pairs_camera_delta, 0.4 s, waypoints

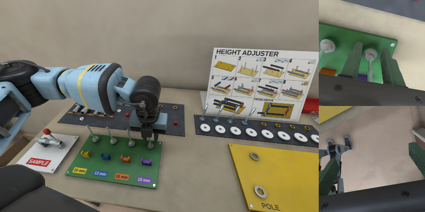R 533 150 52, 0 73 68, 95 21 -23, 110. L -33 121 456, 0 74 68, 99 9 -9, 30. Base. Head 18 43. Camera 1243, 0 -74 -68

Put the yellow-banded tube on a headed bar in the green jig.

R: position x=+0 y=+0 z=+0 | L: position x=-55 y=-54 z=+37 grip=-5 | base forward=+0 left=+0 turn_left=+0.0 | head pan=-0.2 tilt=+0.0
